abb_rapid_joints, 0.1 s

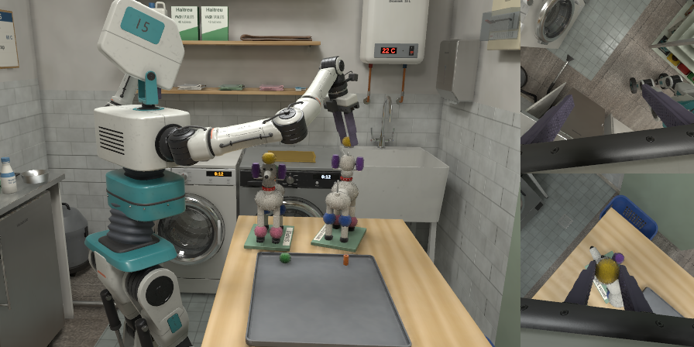R joints 109 52 -76 69 -100 104 28, 575 -435 334, 32 -8 -95, -24 -97 0, 42. L joints 154 -6 113 74 27 99 120, 350 477 437, 0 0 -100, 0 -100 0, 128. Torso joints 390. Base. Camera -689 -1346 621, 66 71 -25, 73 -68 1
T_ROB_R: MoveAbsJ [108.5,52.5,-75.8,68.9,-99.9,104.5,27.8], vmax, fine, tool0;
T_ROB_R: g_MoveTo 41.8;
T_ROB_L: MoveAbsJ [153.7,-6.0,112.9,74.0,26.7,99.2,120.3], vmax, fine, tool0;
T_ROB_L: g_MoveTo 128.0;
Set_torso [390.3];
Set_base [0.0,0.0,0.0];

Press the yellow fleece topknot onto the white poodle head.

T_ROB_R: MoveAbsJ [107.7,51.7,-76.1,69.2,-100.8,103.3,31.1], vmax, fine, tool0;
T_ROB_R: g_MoveTo 26.5;
Set_base [-0.2,0.0,0.0];
